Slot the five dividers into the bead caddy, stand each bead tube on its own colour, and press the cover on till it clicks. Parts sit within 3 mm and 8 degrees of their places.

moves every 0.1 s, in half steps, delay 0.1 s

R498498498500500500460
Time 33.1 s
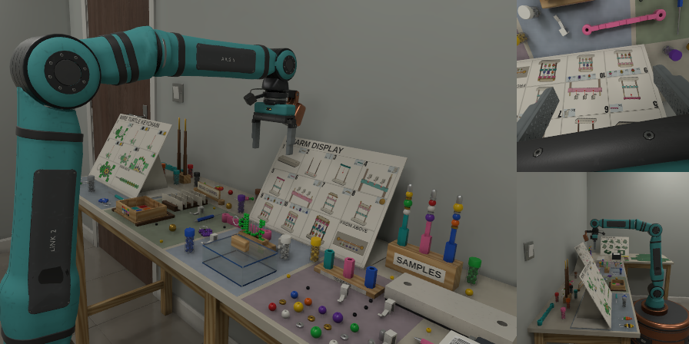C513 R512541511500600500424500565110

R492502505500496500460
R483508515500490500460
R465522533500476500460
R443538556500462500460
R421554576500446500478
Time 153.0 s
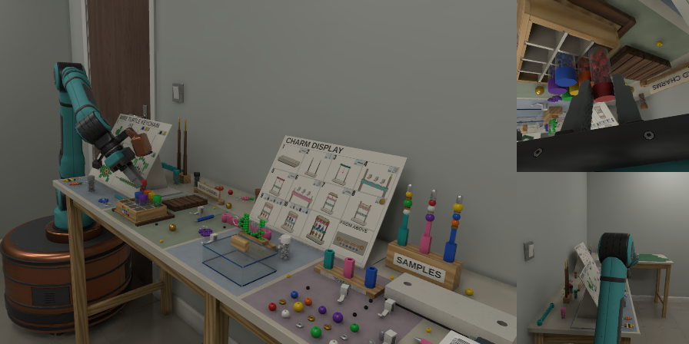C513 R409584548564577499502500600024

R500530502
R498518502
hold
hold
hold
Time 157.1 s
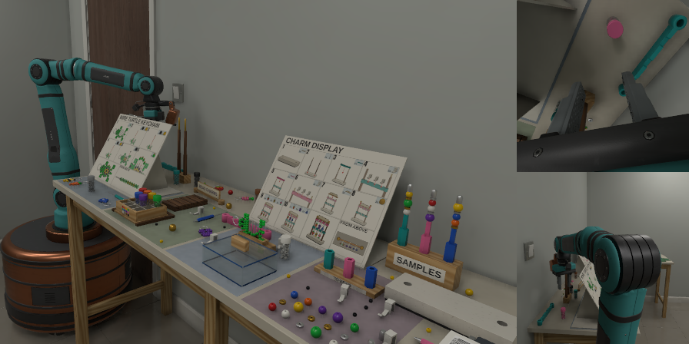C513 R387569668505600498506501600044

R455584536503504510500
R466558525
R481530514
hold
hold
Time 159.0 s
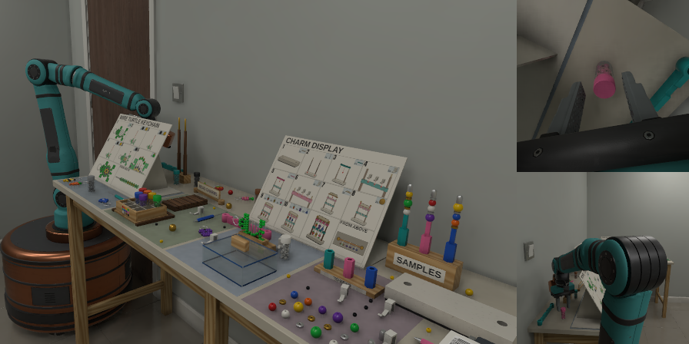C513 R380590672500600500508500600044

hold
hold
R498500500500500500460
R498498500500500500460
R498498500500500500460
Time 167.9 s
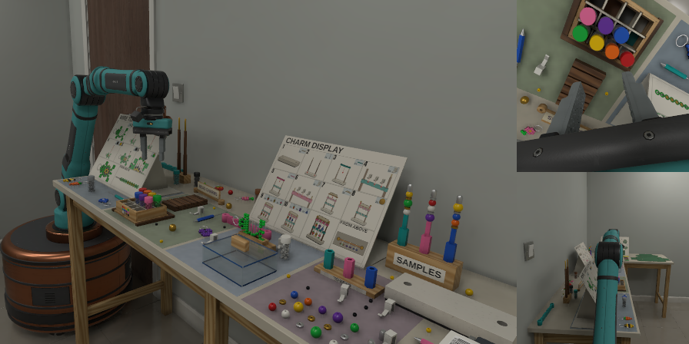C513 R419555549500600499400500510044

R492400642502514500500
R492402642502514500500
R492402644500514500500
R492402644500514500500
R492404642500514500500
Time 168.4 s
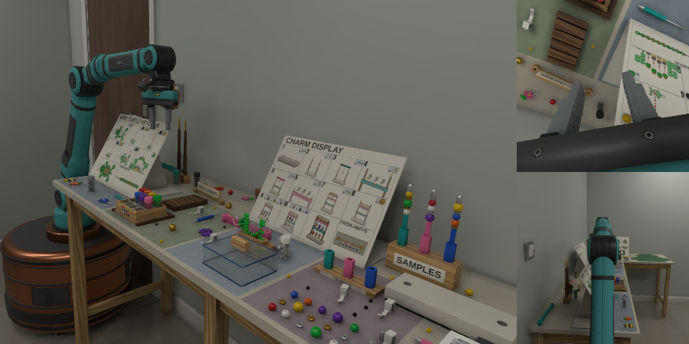C513 R418535578500600499402500520044

R493408634502514500500
R494418620502512500500
R494436594502510500500
R497456566
R497476536
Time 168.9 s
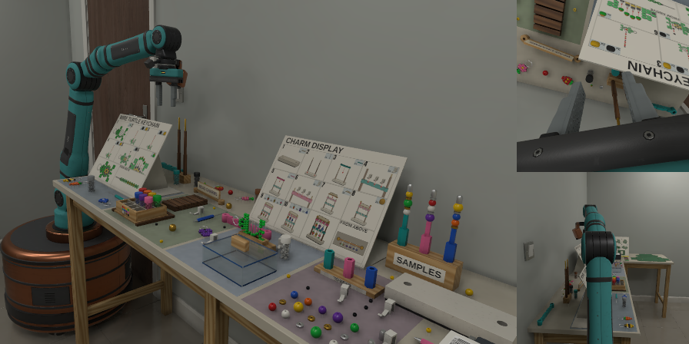C513 R417518603500600499404500528044

hold
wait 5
R498498500
hold
hold
B500499502
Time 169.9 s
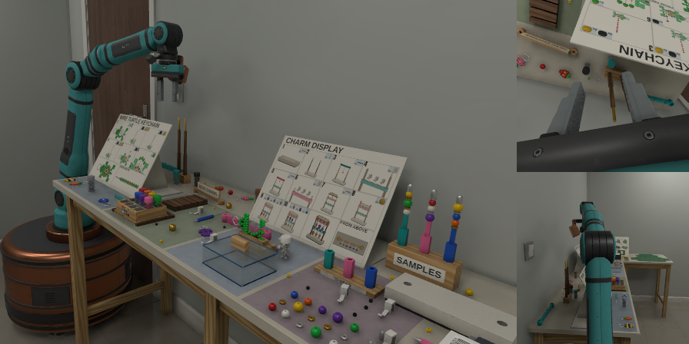C513 R417517605500600500404500529044

B498494507
B496487515
R494498500 B493479523
B491471531
B489464539
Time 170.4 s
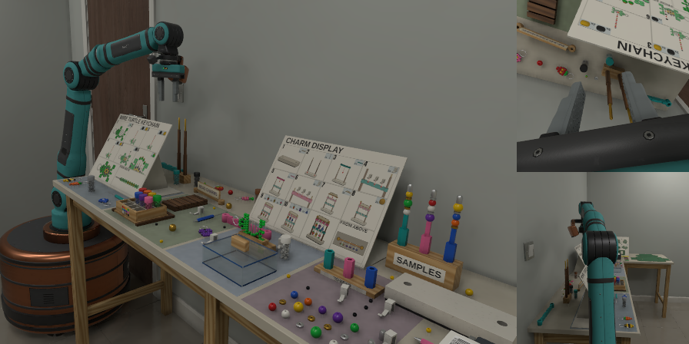C513 R417517609500600500403500524044

B488457547
B486452554
B485446561
B484441567
B483436572
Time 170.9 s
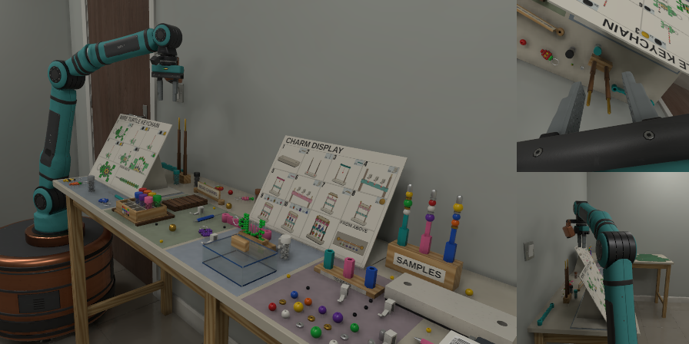C513 R413517622500600500400500507044

B482432575
B481428579
B481426582
B481425584
B481424584
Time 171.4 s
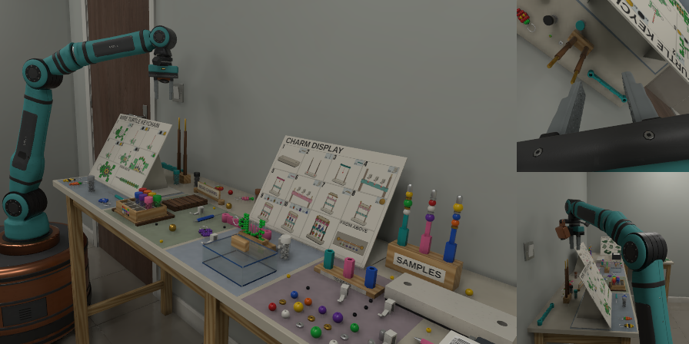C513 R403517640500600500402500480044

B481424584
B481424584
B481426582
B481428579
B482432576
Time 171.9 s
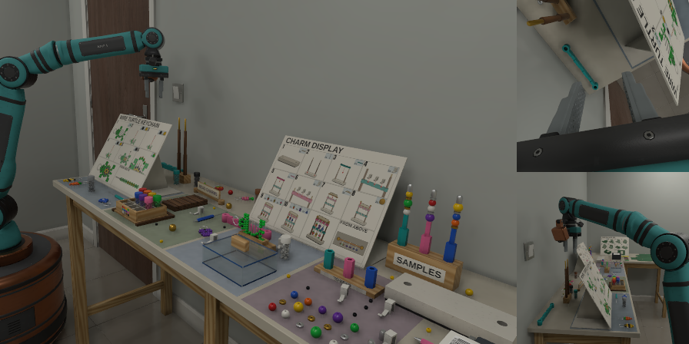C513 R388517656500600500412500452044

B483435572
B484440567
B485445561
B486451555
B488457548
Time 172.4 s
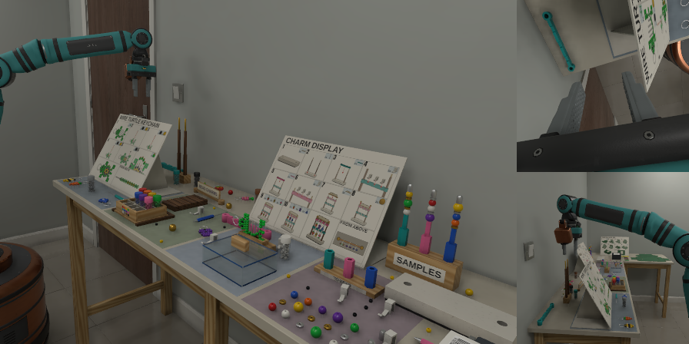C513 R373517665500600500426500433044

B489464541
B491471533
B493478525
B496485516
B498493508
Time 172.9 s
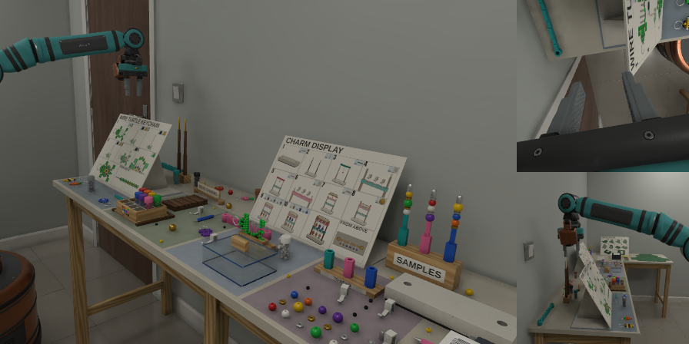C513 R364517668500600500434500424044

B500496503
B501494501
B502487502
B503481503
B504475505
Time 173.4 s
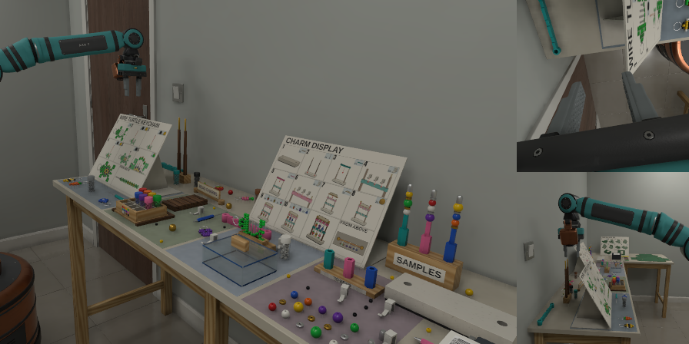C513 R365517666500600500435500424044

B505469506
B506463507
B507458507
B507453508
B508448510
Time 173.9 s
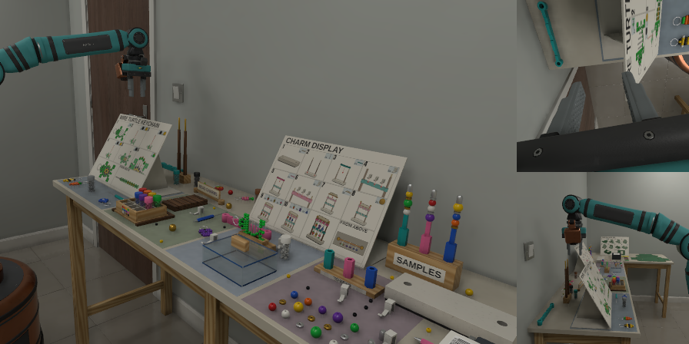C513 R374517656500600500437500422044

B509443511
B510439511
B510435512
B511432513
B512429513
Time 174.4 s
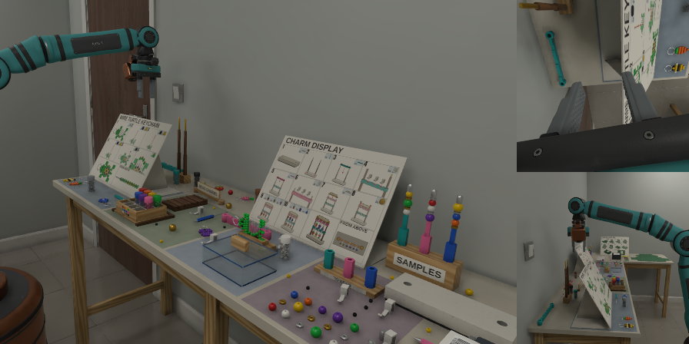C513 R390517639500600500440500420044

B512426513
B513424514
B513422514
B513421514
B513421515
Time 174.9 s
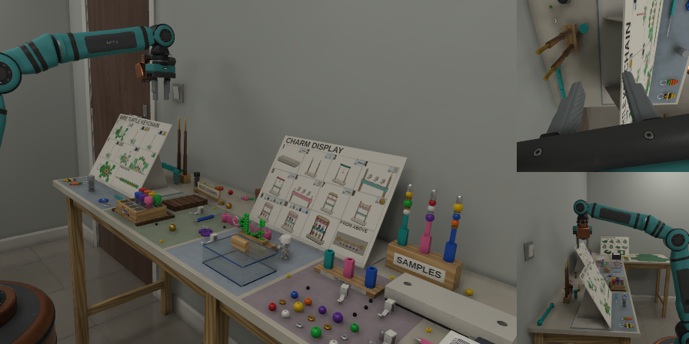C513 R411517618500600500444500417044

B513421515
B513421515
B513421514
B513422514
B513424514
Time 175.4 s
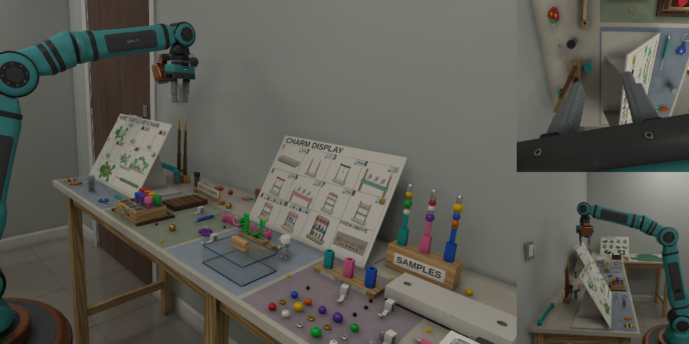C513 R434517597500600500448500414044

B512426514
B512429513
B511432512
B510436512
B509440511
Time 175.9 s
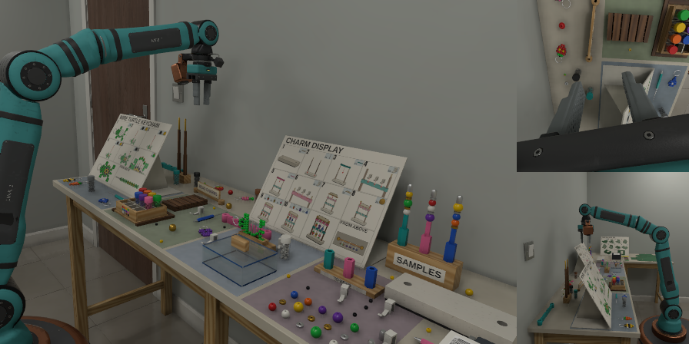C513 R456517579500600500452500412044

B509444511
B509448510
B508453509
B507458507
B506464506
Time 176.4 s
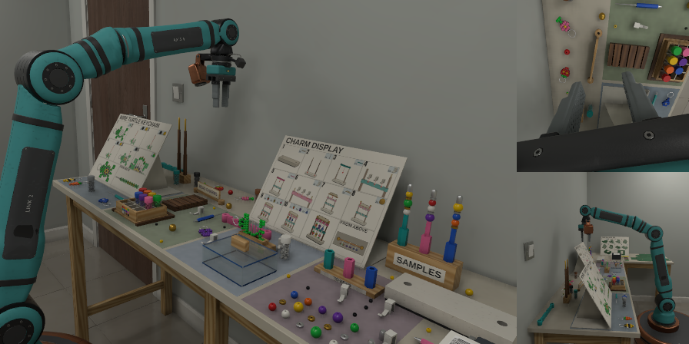C513 R472517567500600500455500410044

B505470506
B503476505
B502481503
B502487502
hold
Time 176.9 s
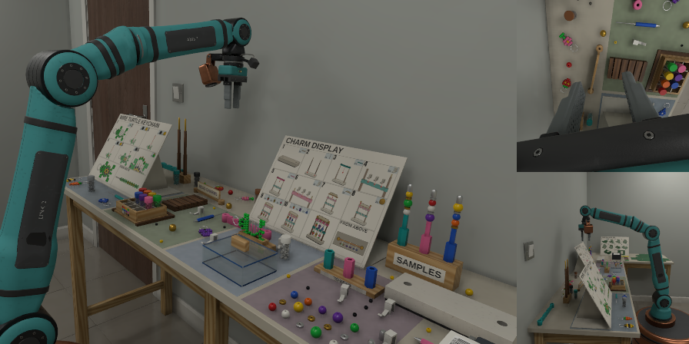C513 R480517561500600500457500410044

hold
hold
hold
hold
R492506505502502502500
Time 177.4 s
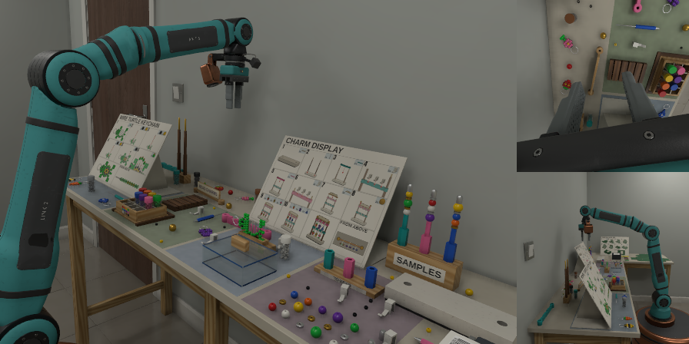C513 R481517561500600500457500410044

R481518516503504506500
R461538537507508513500
R445558556510514521500
R428578574516518527500
R416590587518522530500
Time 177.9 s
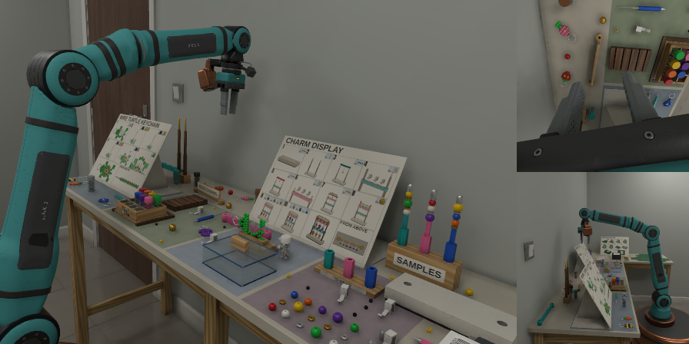C513 R473525569490599505451500413044

R408598595521522532500
R406598597521522532500
R408600597525522532500
R408598599525522532500
R410598599528524530500
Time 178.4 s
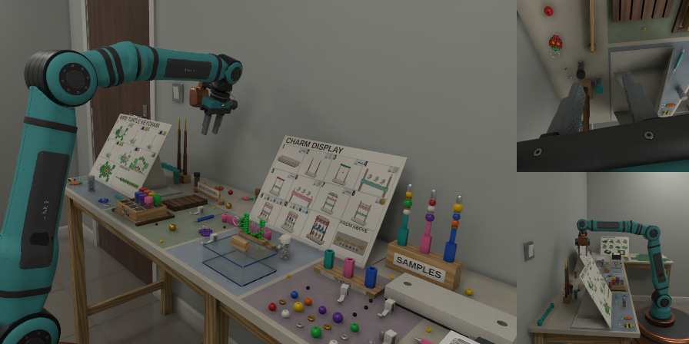C513 R455546589471593522438500421044

R410596599528524530500
R410596599530524529500
R410594599530524529500
R410592599530524527500
R410590597530524527500
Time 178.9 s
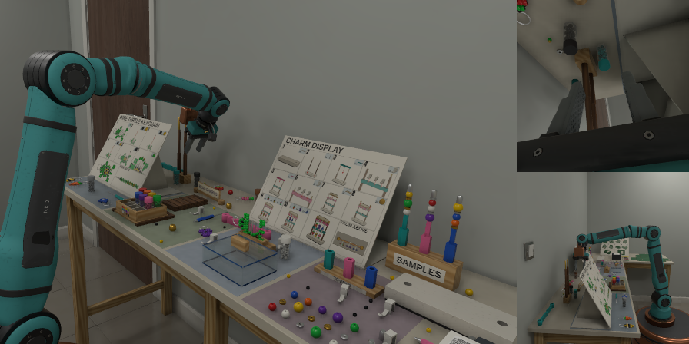C513 R436566610459580544426500432044

R414582591528522522500
R423572582527520518500
R443554563521516514500
R460536543515512509500
R478518522
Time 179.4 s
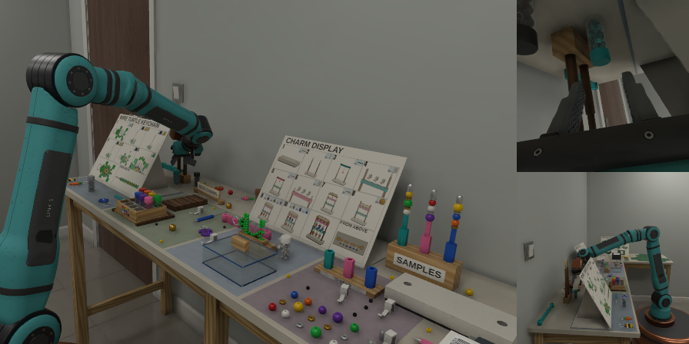C513 R422580626457566561418500443044

hold
hold
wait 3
R502496498
R502496496
hold
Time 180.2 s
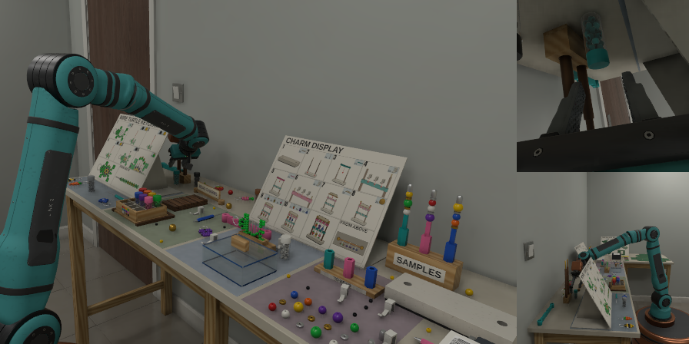C513 R421581627457564563417500444044

hold
hold
R500506498
R500518496
R500534496
R500544496
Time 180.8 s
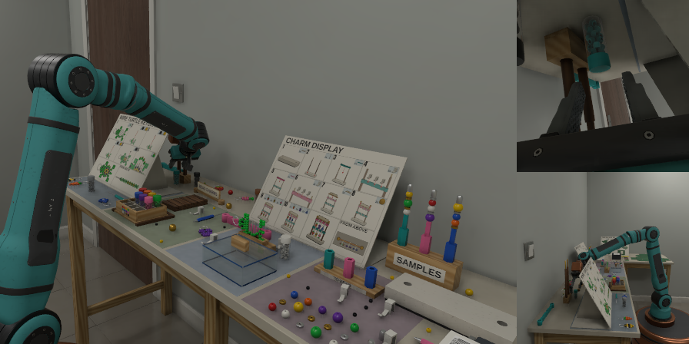C513 R421584627457564563417500444044

R500542498
R500534498
R500520498
hold
hold
